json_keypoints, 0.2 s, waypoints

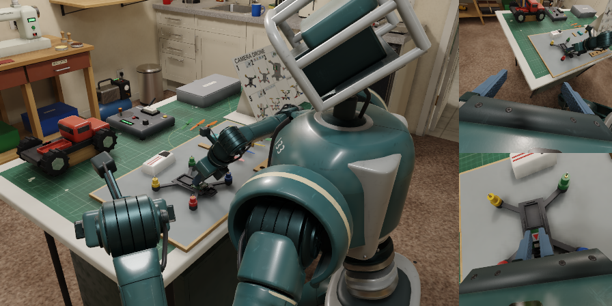R 435 -162 52, 57 -11 -81, -18 -98 0, 15. L 303 282 269, 59 -56 -58, -69 -72 -1, 110. Base. Camera -73 654 674, 39 -78 -48, -89 -45 1
{"right": {"points": [365.9, -149.5, 149.1, 437.8, -145.4, 51.5, 431.5, -179.6, 51.7]}, "left": {"points": [231.9, 349.2, 338.6, 257.7, 235.4, 267.8, 347.7, 329.2, 269.2]}, "base": [0.0, 0.0, 0.000]}

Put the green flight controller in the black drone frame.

{"right": {"points": [366.7, -149.8, 149.7, 439.1, -139.0, 51.6, 430.4, -186.0, 51.7]}, "left": {"points": [232.3, 349.2, 338.6, 258.0, 235.4, 267.8, 348.0, 329.2, 269.1]}, "base": [-0.1, 0.0, 0.000]}
